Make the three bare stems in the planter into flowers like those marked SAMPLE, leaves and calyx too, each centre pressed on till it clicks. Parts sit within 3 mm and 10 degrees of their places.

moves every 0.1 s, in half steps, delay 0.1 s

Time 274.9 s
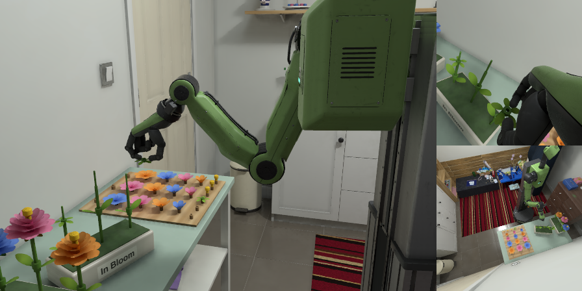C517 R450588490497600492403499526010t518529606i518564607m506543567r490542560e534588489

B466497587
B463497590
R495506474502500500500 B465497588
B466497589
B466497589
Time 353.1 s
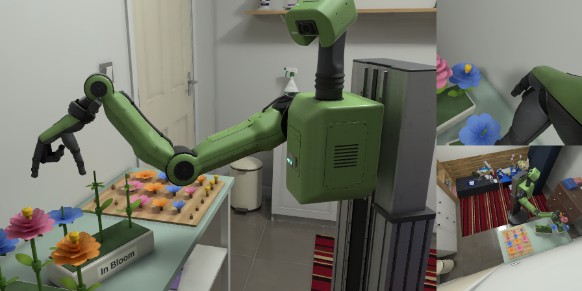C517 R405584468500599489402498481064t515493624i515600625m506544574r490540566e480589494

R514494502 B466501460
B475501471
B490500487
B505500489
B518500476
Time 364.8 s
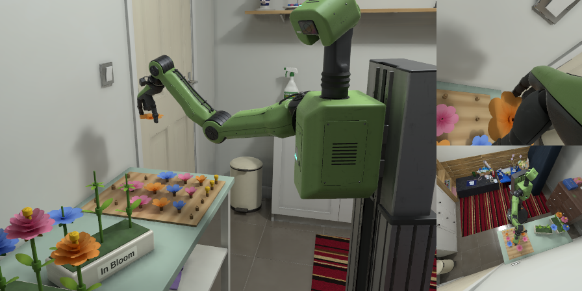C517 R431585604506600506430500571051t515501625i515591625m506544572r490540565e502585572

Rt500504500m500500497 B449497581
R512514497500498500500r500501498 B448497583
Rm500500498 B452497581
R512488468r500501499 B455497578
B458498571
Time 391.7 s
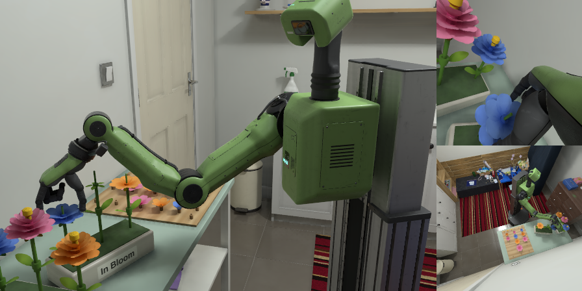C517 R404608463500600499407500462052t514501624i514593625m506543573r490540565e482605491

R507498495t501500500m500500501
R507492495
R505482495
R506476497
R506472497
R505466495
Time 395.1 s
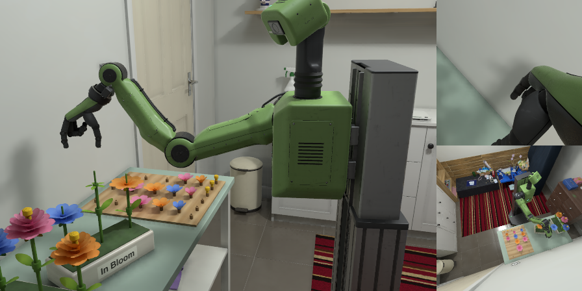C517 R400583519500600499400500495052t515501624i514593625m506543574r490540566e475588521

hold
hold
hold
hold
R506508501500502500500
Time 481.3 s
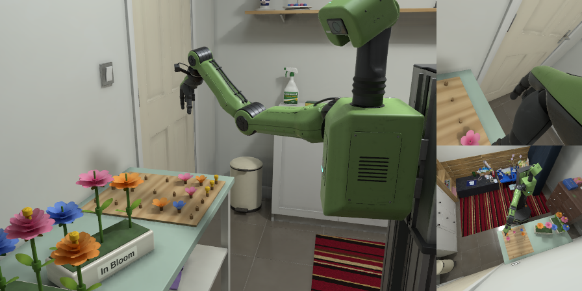C517 R453581611494600495461503592052t515501624i515593625m506543574r490540566e516575554

R544472478 B515502530
hold
R520512514
hold
hold
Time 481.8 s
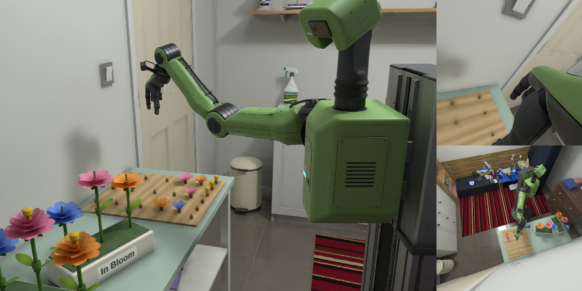C517 R439575597494600497454500589052t515501624i515593625m506543574r490540566e506574551

hold
hold
R519510494
hold
hold
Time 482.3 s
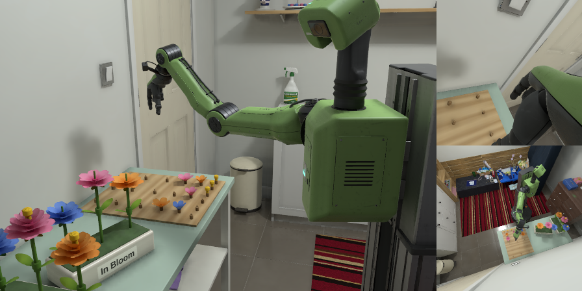C517 R440575600493600496455501589052t515501624i515593625m506543574r490540566e507573551

hold
R515522492 B500500500
R511536491502498500500
R508550485
R509556475504498498500
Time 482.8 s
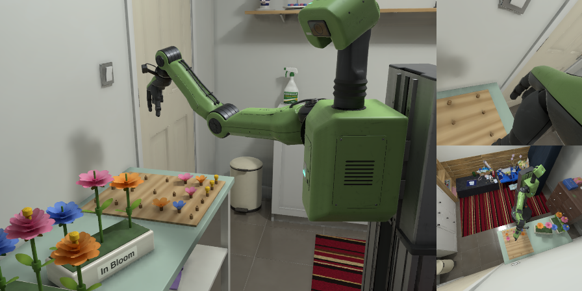C517 R438579599494600497455500589052t515501624i515593625m506543574r490540566e507576551

R511568462506498497500
R513578456506498497500
R514588454504498498500
R516590454504498498500
R522592449502496498500
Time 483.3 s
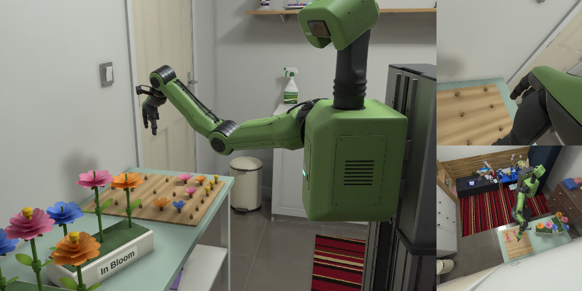C517 R436596589497600501454497589052t515501624i515593625m506543574r490540566e509593547

R526588448502496498500
R532586452
R534586451500496498500
R538582453498496498500
R540578453498496498500
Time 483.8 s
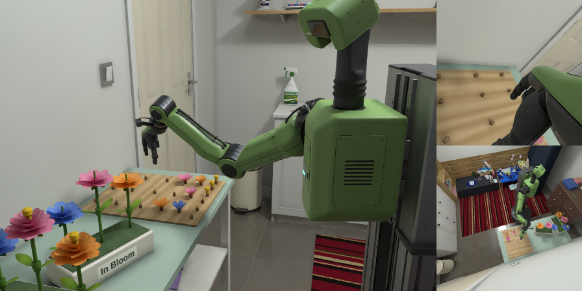C517 R439617574499600503451497587052t515501624i515593625m506543574r490540566e518611542

R545572454496496499500
R545566458
R542556467496498499500
R537544475496498499500
R530530484
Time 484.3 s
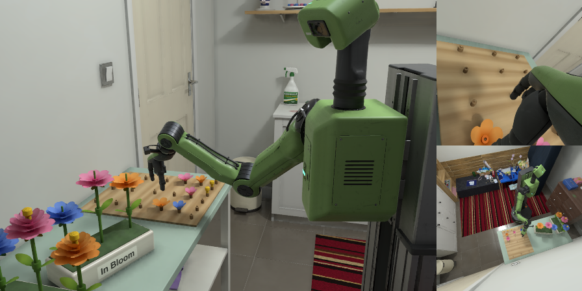C517 R445633562500600501449499586052t515501624i515593625m506543574r490540566e526621539

R525518491498498500500
R518508500
hold
hold
hold
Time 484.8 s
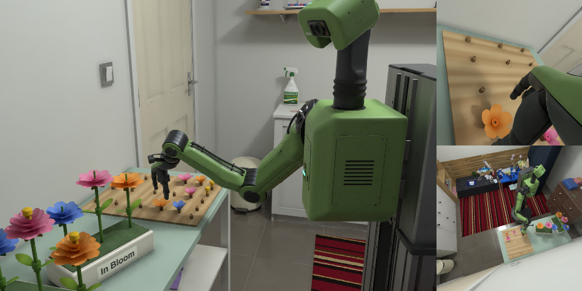C517 R448638558500600500448500586052t515501624i515593625m506543574r490540566e530625537

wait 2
R511506511500498500500
R510512513500496500500
R508522513500494498500
R506528515500494498500
R506530513500494500500
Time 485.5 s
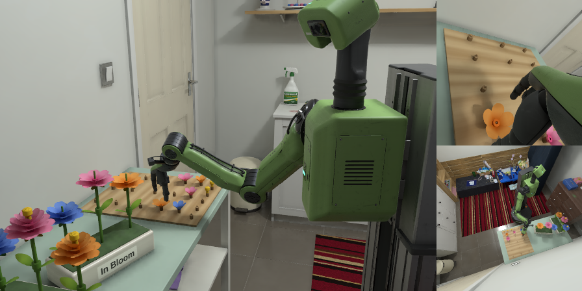C517 R447641559501600500446500584052t515501624i515593625m506543574r490540566e531625537

R510526513500496500500
R511522511500496500500
R511520511
R511518509
R511514509
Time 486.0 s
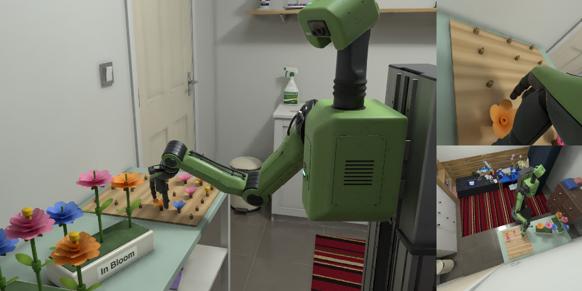C517 R447648559502600501443500582052t515501624i515593625m506543574r490540566e533627536

R511506509500498500500
hold
R511498509
Rt500504500i500495500
Rt500512500i500487500
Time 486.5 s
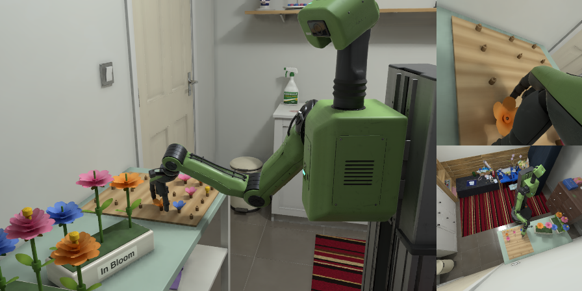C517 R447650559502600501443500582052t515501624i515593625m506543574r490540566e533627536

Rt500512500i500487500
Rt500502500i500499500
Rt500501500i500499500m500500499r500500499
Rt500501500i500498500
R511496509m500500498r500500498
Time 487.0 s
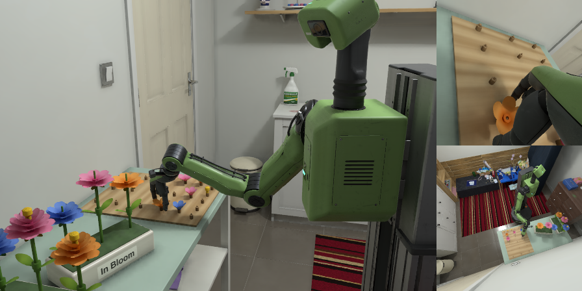C517 R447650559502600501443500582038t515510624i515583625m506543573r490540565e533628536

R511490509t500502500i500497500m500500501r500500501
R511484509500502502500m500500501r500500501
R511478511m499500500r500500501
R511474511500502500500t500502500m500500499r500500499
R511460509500502500500m500500498r500500498
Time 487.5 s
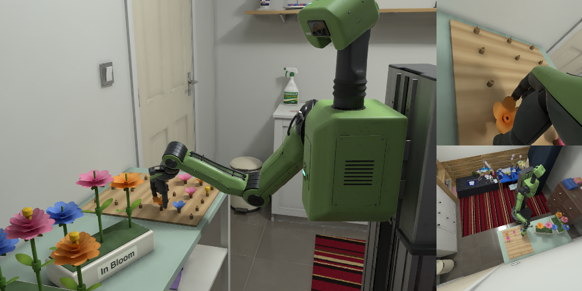C517 R447647559501600501443500582036t515511624i515580625m506543573r490540565e533627536

R512452502
R513458478500492500500
R514476450500480500500
R517494429500470500500
R520504421500466500500
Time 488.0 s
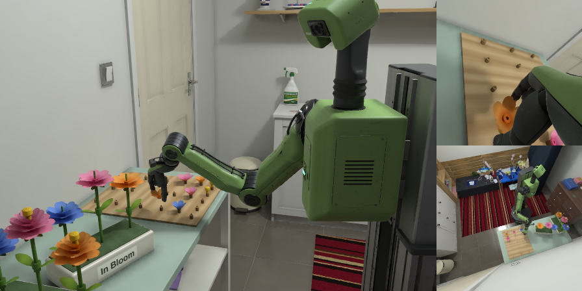C517 R448639549501600501435500576036t515511624i515580625m506543572r490540564e530628533

R524508416500464498500
R528506416498464498500
R534506415498464500500
R540502416498466500500
R544500418500466500500
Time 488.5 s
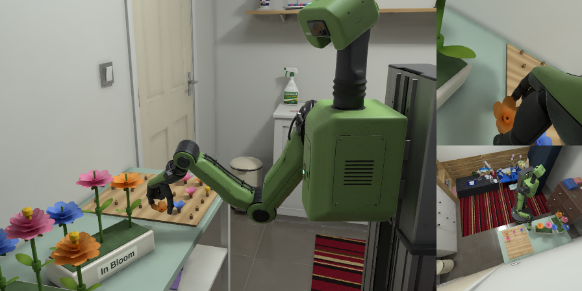C517 R454640526501600502414500552036t515511624i515580625m506543572r490540564e536636521

R547498424500468500500
R544500434500472500500
R540498447498476498500
R532498462498484498500
R523498475498490500500
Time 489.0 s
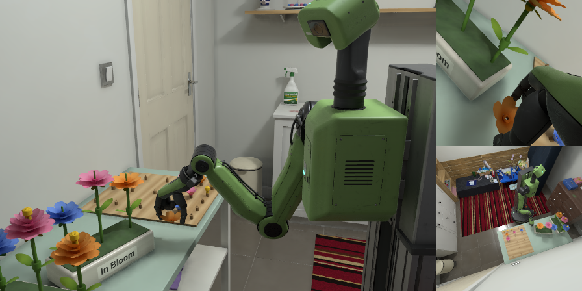C517 R463640511501600502405500532036t515511624i515580625m506543572r490540564e541641512

R513500488500494500500
hold
hold
hold
hold
hold
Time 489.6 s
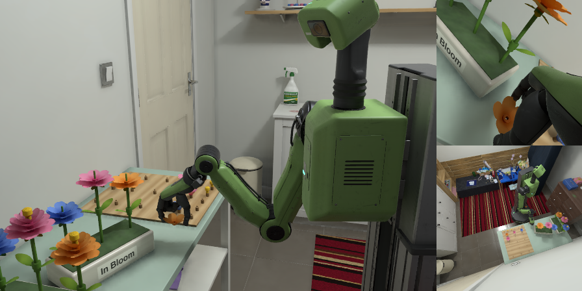C517 R465639509501600502404500528036t515511624i515580625m506543572r490540564e543642509

R504498503
R504494503
R504494503
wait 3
R504496501
R504486501e488482498
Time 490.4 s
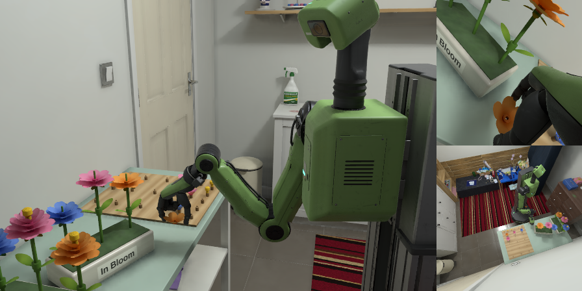C517 R466639509501600502404500529036t515511624i515580625m506543572r490540564e542642509

R502474502e488470498
R502464502e490458499
R502458504e486454500
R502448504e480448500
R502446504e478448499
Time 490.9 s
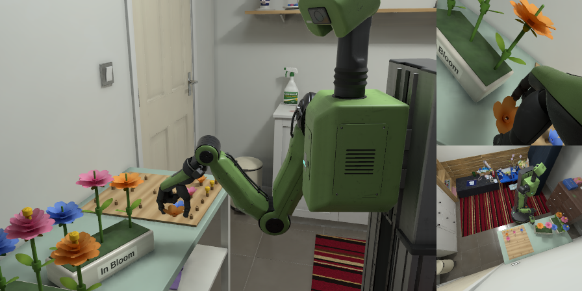C517 R466631509501600502404500528036t515511624i515580625m506543572r490540564e542635509

R504450501e482450498
R504456501e486452498
R504456503e488452498
R502460504e490452499
R502460504e488452499
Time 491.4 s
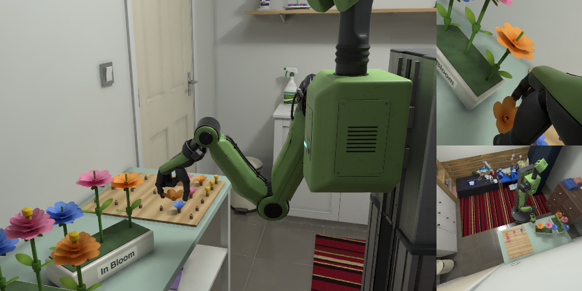C517 R466617509501600502404500529036t515511624i515580625m506543572r490540564e541621509

R504456503e486452498
R504456501e486452498
R502456502e486452498
R502460504e488452498
R502458504e488450499
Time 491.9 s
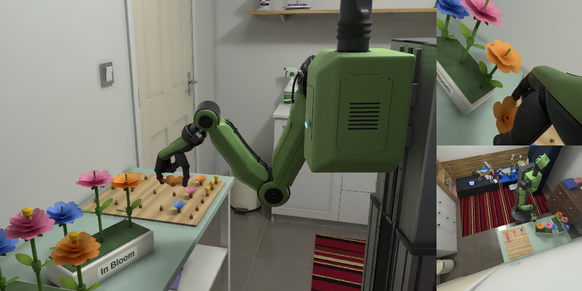C517 R466607509501600502404500528036t515511624i515580625m506543572r490540564e541612509

R504456503e486450500
R504456503e484450498
R504454503e484452498
R502456504e484450498
R502456504e486450498
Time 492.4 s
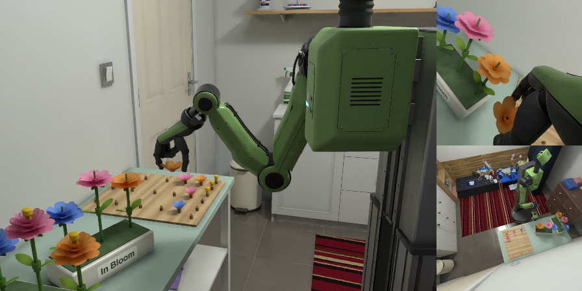C517 R466595509501600502404500529036t515511624i515580625m506543572r490540564e541599509

R502456504e486450498
R504460501e488450498
R504468501e494454497
R504478503e494464499
R504488503e488478499
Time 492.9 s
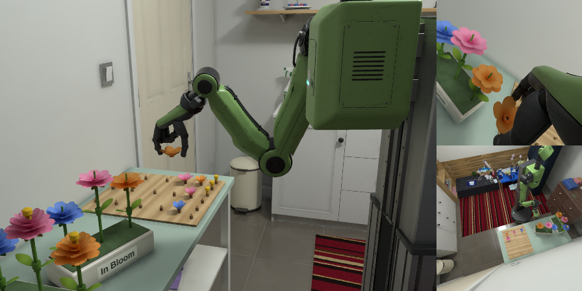C517 R466585509501600502404500528036t515511624i515580625m506543572r490540564e543588509

hold
hold
R492500503
R480502502500498500500
R468504500500494500500
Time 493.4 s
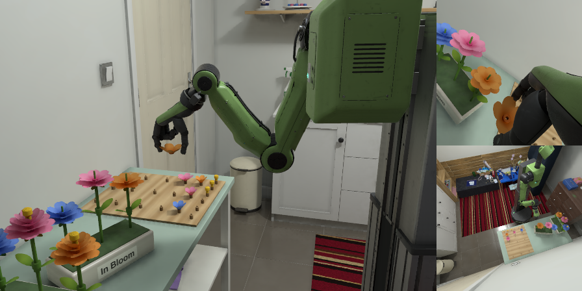C517 R465584509501600502404500528036t515511624i515580625m506543572r490540564e542588509

R459506497500492500500
R449510494500490500500
R440510491500488500500
R434512488500488500500
R430512485500488502500
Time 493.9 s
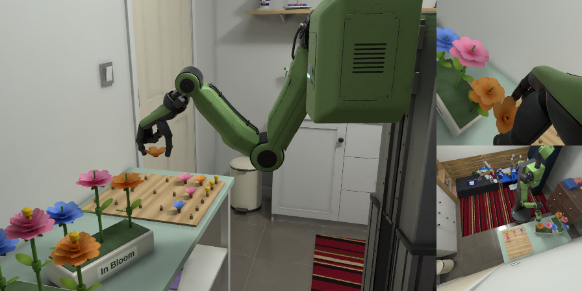C517 R453586507501600502402501522036t515511624i515580625m506543572r490540564e534585506

R433512482500486502500
R441510483500488502500
R458518485500490502500
R475526491
R489528495
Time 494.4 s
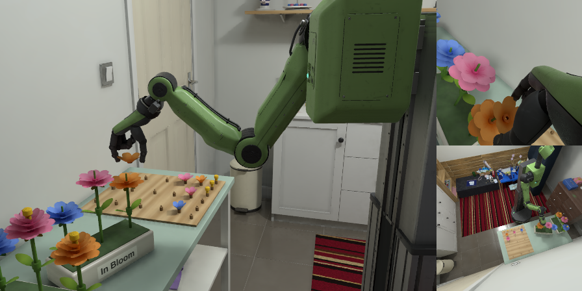C517 R436590503501600503401501511036t515511624i515580625m506543572r490540564e524581500

R500524500500498500500t501502500
R504514500
R504506501
hold
hold
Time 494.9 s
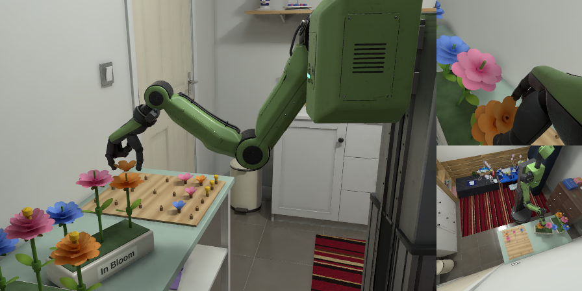C517 R435594502501600503400501510035t516511624i515580625m506543572r490540564e525581500

R502506502
R500512504
R500514504
R502510504
R502508502
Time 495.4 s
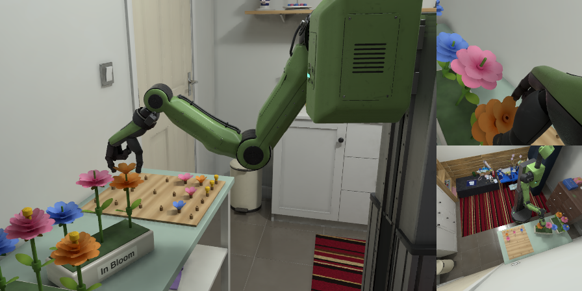C517 R434597503501600503400501510035t516511624i515580625m506543572r490540564e526582500

R502506502
R502506502
R504504501500500500500
hold
hold
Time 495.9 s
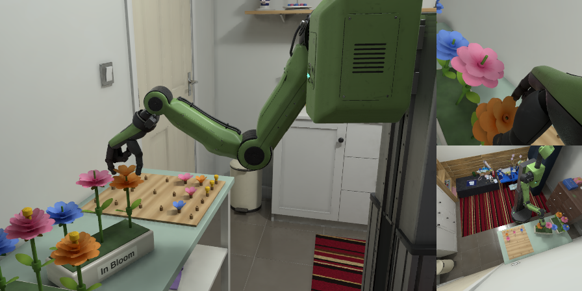C517 R434598503501600503400501510035t516511624i515580625m506543572r490540564e526582500

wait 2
R502504502t499504500i500496500
R502510502t500506500i501494500m500500498r500501498
R504512501m500500497r500500497
R504510501498502500500t500505500i500496500m500500498r500500498
Rt500501500i500499500m500500501r500500501
Rt500499500i500501500m500500502r500500502
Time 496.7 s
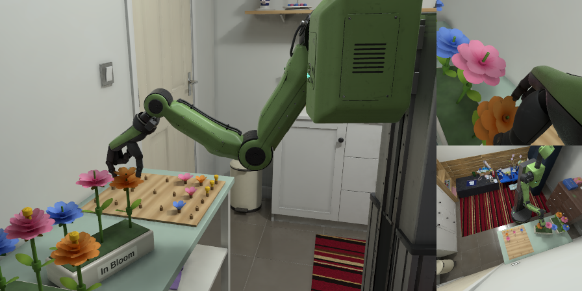C517 R434600503501600503401501511034t515512625i515580626m506543569r490541561e527582500

Rt500497500i500503500m500500502
Rt500496500i500504500
Rt500495500i500504500
Rt500495500i500506500m500500502r500500502
Rt500497500
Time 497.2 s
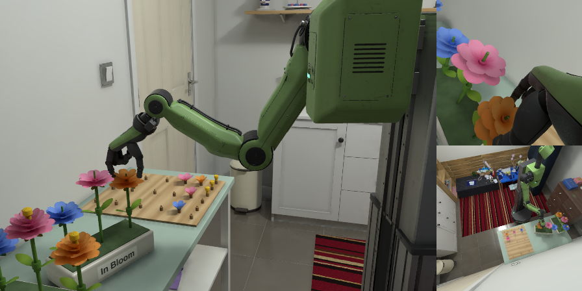C517 R434600503501600502401501511040t515508625i515584626m506543571r490541563e527582500

Rt500499500i500502500m500500502r500500502
R504490500t500501500
R504480500m500500501
R502472502r500500501
R502468502
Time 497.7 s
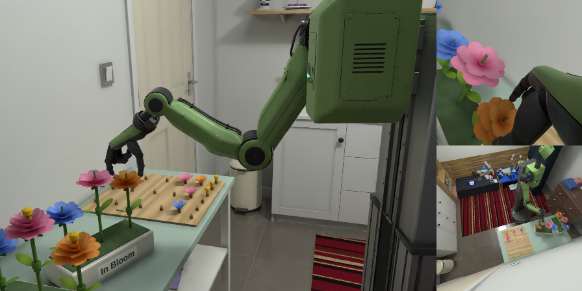C517 R434597503501600502401501511044t515506625i515588626m506543574r490541565e526582500

R502460502
R504454501
R504458501500500500500
R504468501
R504484501
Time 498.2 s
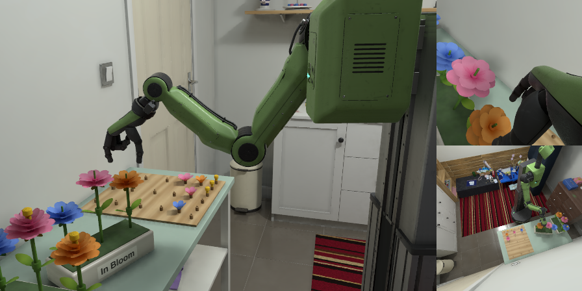C517 R434587503501600503401501511044t515506625i515588626m506543574r490541566e522579500

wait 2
R502500502
Rt500498500i501503500m500500504
Rt500492501i503509501m499505523
Rt500486500i506513500m499528544
Rt500485498i506511499m500552544
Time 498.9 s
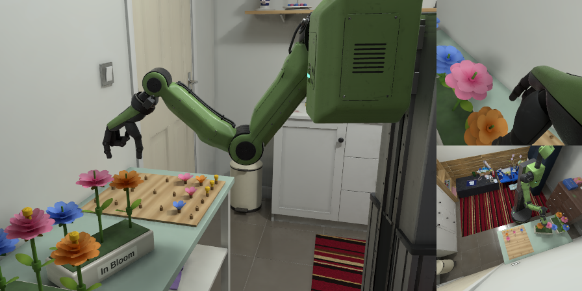C517 R434586503501600503401501511053t515501625i517594626m506544589r490541566e521578500

Rt500490498i506509498m501555526
Rm502538507
Rm501517500
Rt500499500
R504500503t500503501i500493501m500495500
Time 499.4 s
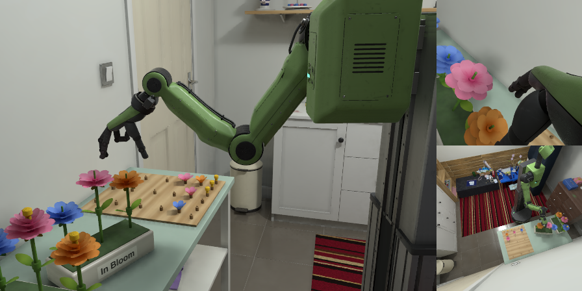C517 R434586503501600503401501511096t515488623i524606624m506606625r490541566e521578500

R507502511500504500500t500511501i500486501m500488500
R511502521500508498500t500513501i500486501m500488500
R516504534500514498500t500512500i500489500m500488500
R522502548500518496500t500510500i500490500m500488500
R530504563500524496500t500505500i500496500m500495500
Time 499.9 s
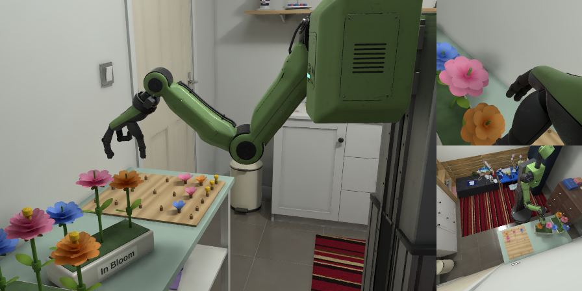C517 R436586507503600502402502518072t515503624i524589626m506591625r490541566e522579505

R533502572500530498500t500506500i500496500m500495500
R538506582502534498500t500502500i500499500m500499500
R539512586502534498500t500505500i500497500m500497500r500500498
R537532588504532498500t500501500i500500499m500499500r500499500
R537556586504528498500t500505500i500497500m500497500r500500499
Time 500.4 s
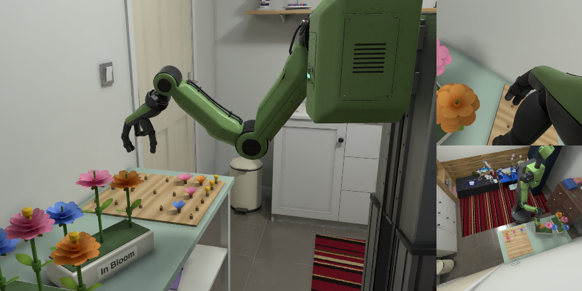C517 R443588523505600502409504541060t515509624i524583626m506585625r490541566e527579515

R534576576504522500500t500501500i500501500m500499500r500500501
R532584567504516501500t500499500
R534590560504512501500t500498500i500501500m500501500
R537590558502510502500t500499500
R543588555502508502500
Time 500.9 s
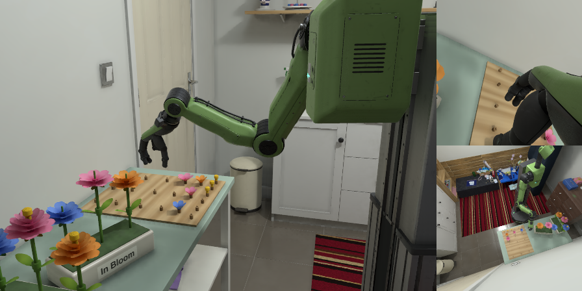C517 R450609541507600504419503558058t515510625i524583625m506583625r490540566e543582526

R547584557504508501500
R551578554502506502500
R551574550502506502500
R548562544502504502500
R541546537
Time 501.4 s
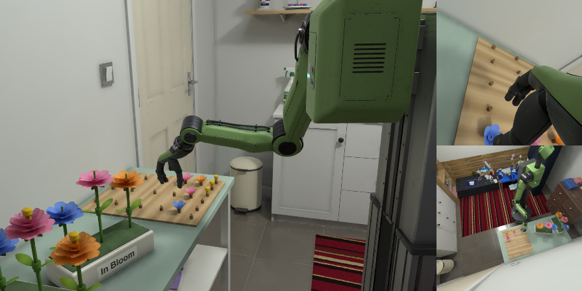C517 R461630553506600506422501563058t515510625i524583625m506583625r490540566e556583531

R534532528502502500500
R525522519500502500500
R514508512
hold
R505496505
